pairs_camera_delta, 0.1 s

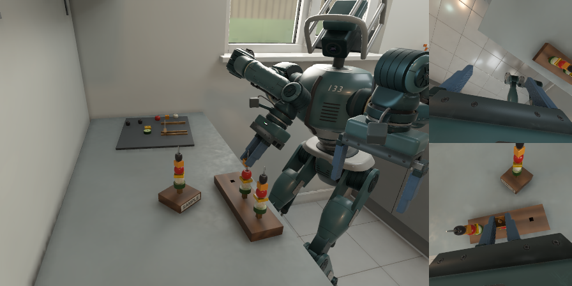R 90 45 747, -58 80 16, -33 -41 85, 20. L 277 81 498, -3 91 42, -59 -35 72, 110. Base. Camera 508, 3 -91 -42

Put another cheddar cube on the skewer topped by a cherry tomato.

R: position x=+0 y=+15 z=+7 grip=-2 | L: position x=+0 y=+0 z=+0 | base forward=+0 left=+0 turn_left=+0.0
